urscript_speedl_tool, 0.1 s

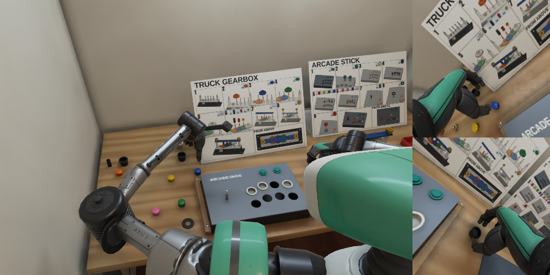R 358 746 738, 0 100 0, -18 0 98, 47, tips 15 16 124, 24 78 125, 6 78 125, -10 40 66, -22 39 60. L -41 700 787, 0 100 1, 4 1 -100, 47, tips 15 -15 124, 24 -78 126, 6 -78 126, -10 -40 66, -22 -39 59. Base. Camera 789, -1 63 78, 100 2 0

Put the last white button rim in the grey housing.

speedl(in_tool([0.000, 0.000, 0.000, 0.00, 0.00, 0.00]), a=5) # right
rq_move(130) # right
set_thumb([0.000, 0.000, 0.000]) # right
set_index([0.000, 0.000, 0.000]) # right
set_middle([0.000, 0.000, 0.000]) # right
set_ring([0.000, 0.000, 0.000]) # right
set_little([0.000, 0.000, 0.000]) # right
speedl(in_tool([-0.159, -0.163, 0.002, -0.01, -0.01, -0.37]), a=5) # left
rq_move(130) # left
set_thumb([0.000, 0.000, 0.000]) # left
set_index([0.000, 0.000, 0.000]) # left
set_middle([0.000, 0.000, 0.000]) # left
set_ring([0.000, 0.000, 0.000]) # left
set_little([0.000, 0.000, 0.000]) # left
set_base([0.000, 0.000, 0.00])
